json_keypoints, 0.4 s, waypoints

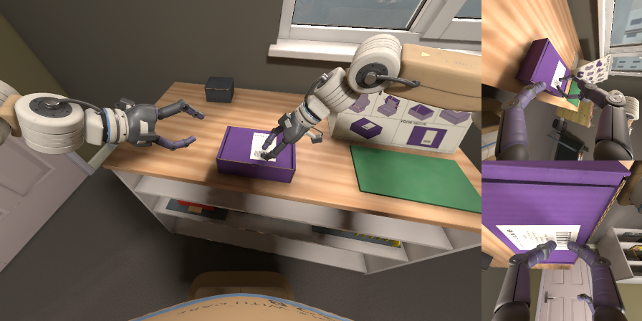R 471 -73 88, 10 52 -85, -98 18 0, 17, tips 0 -17 146, 0 17 147. L 446 113 195, 55 -68 -48, 22 -43 87, 51, tips 0 34 147, 0 -34 146. Base. Head 0 50. Camera 110 1 473, 64 0 -77, 0 -100 0
{"right": {"points": [459.8, -135.5, 189.8, 489.3, -76.4, 88.0, 453.2, -69.9, 87.9], "thumb": [0.0, -16.8, 145.8], "index": [0.0, 16.5, 146.7]}, "left": {"points": [379.8, 195.2, 252.7, 453.6, 97.7, 226.3, 437.8, 128.4, 164.3], "thumb": [0.0, 34.0, 146.5], "index": [0.0, -33.6, 146.4]}, "base": [0.0, 0.0, 0.000], "head": [-0.001, 0.873]}

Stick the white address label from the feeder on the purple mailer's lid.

{"right": {"points": [434.8, -177.4, 244.2, 481.3, -121.4, 142.2, 410.6, -108.6, 142.3], "thumb": [0.0, -34.8, 146.1], "index": [0.0, 33.7, 146.7]}, "left": {"points": [379.7, 195.2, 252.8, 453.5, 97.6, 226.5, 437.7, 128.4, 164.3], "thumb": [0.0, 34.1, 146.5], "index": [0.0, -33.8, 147.1]}, "head": [-0.004, 0.872]}
